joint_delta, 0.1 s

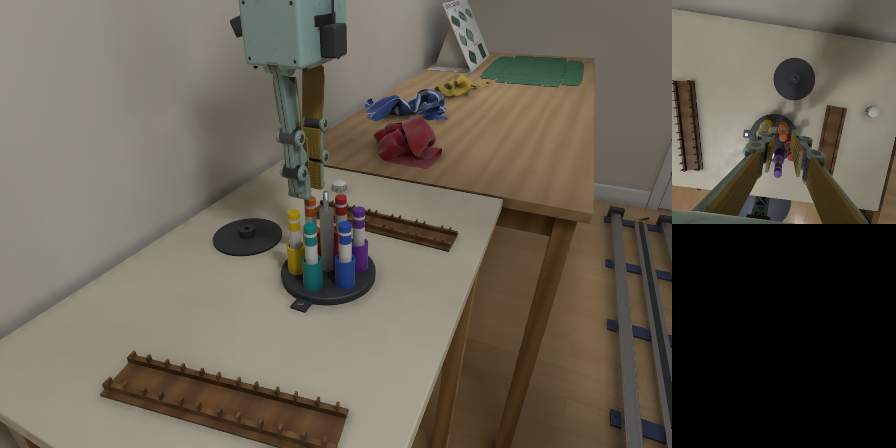R joints 5 41 102 -1 37 -5, 804 -70 144, 0 -1 -100, 0 -100 1, 27. Torso joints 147. Camera 497 432 407, 40 -77 -50, -89 -45 -2

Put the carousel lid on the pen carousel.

R500531442500532500519
